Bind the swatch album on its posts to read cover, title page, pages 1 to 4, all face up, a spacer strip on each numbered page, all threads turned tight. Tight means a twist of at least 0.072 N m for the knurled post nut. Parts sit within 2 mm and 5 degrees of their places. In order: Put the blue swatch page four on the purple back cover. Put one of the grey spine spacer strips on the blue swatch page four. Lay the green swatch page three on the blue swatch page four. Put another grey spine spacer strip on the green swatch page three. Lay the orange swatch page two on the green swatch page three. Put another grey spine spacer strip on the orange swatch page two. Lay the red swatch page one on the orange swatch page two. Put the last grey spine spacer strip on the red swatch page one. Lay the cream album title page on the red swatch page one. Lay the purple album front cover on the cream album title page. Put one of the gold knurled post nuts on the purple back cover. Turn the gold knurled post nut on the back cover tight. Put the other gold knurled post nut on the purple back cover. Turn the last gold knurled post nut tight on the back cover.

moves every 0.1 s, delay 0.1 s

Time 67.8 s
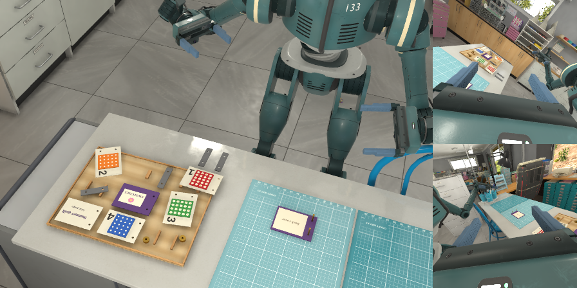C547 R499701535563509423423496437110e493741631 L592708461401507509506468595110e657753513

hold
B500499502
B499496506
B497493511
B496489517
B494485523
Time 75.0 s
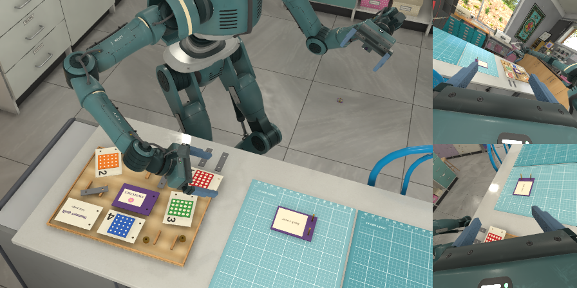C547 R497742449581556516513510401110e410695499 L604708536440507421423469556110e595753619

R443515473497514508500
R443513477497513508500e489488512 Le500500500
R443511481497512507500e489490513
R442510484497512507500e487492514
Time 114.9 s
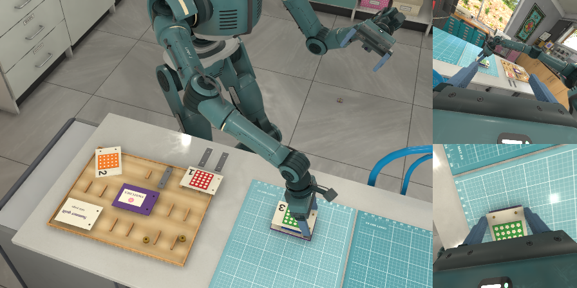C547 R567771434532594490467501406079e490700483 L604708536440507421423468556110e595753619

R499500500
hold
hold
R500501500
R500502500
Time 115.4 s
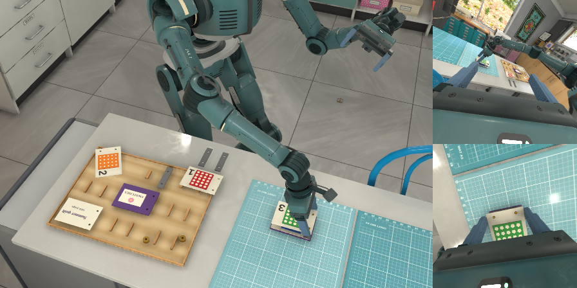C547 R567771434532594490467501406079e490700483 L604708536440507421423468556110e595753619

hold
hold
R500501499502500502500
R500500500502500504500
hold
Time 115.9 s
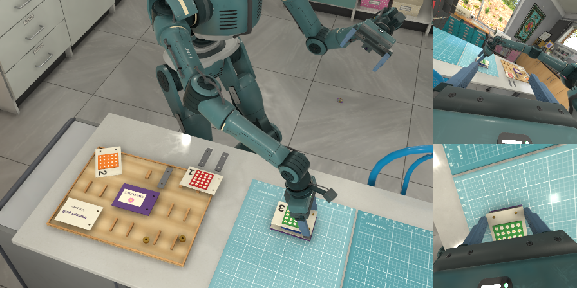C547 R567771434531595491467502406079e492700483 L604708536440507421423469556110e595753619

R500500500500500502500
hold
R500501500
hold
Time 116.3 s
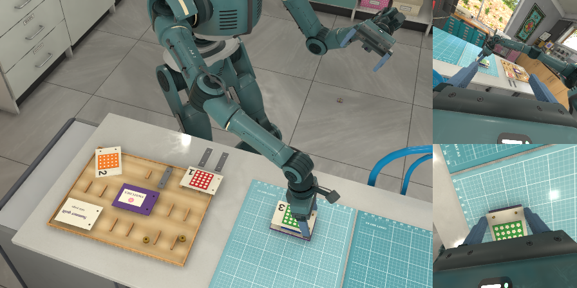C547 R566771434528596492467501406079e494700484 L604708536440507421423468556110e595753619

hold
hold
R500504500
R500508500
R500511501
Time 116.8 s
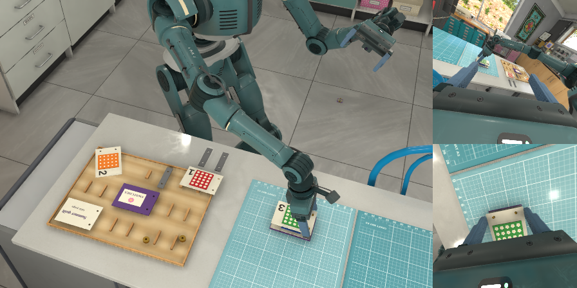C547 R566772434528596491467501406079e494701485 L604708536440507421423468556110e595753619

R500510500
R500507500
R500504500500500500512
hold
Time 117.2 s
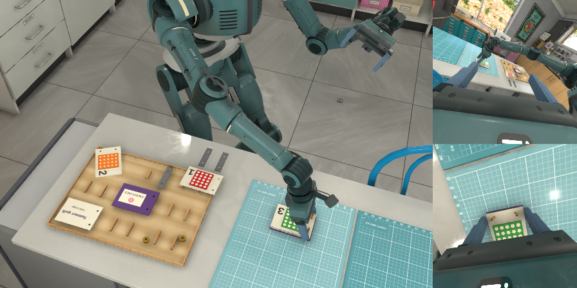C547 R567776434528596491467501406080e496703486 L604708536440507421423468556110e595753619

hold
hold
hold
hold
R500494500
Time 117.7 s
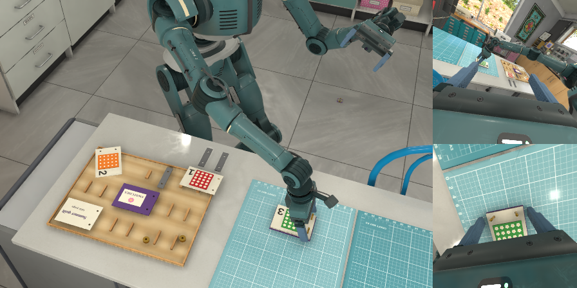C547 R566776434528596491467501406091e496703486 L604708536440507421423468556110e595753619

R498485500500500500495
R494473501500500499500
R488467503
R477476508499500497500
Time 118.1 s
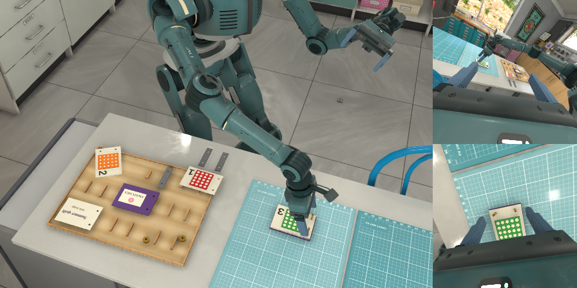C547 R565768435529595491467501406086e492699483 L604708536440507421423468556110e595753619

R466490513498499495500
R458499516498499494500
R454501518498500493500
R452501520497500493500
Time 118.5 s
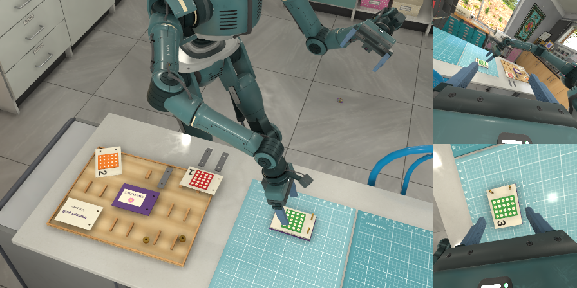C547 R550764440535593489467501405086e468692478 L604708536440507421423468556110e595753619

R451502521497499493500
R452502521498499492500
R451503522498499492500
R451502521498499493500
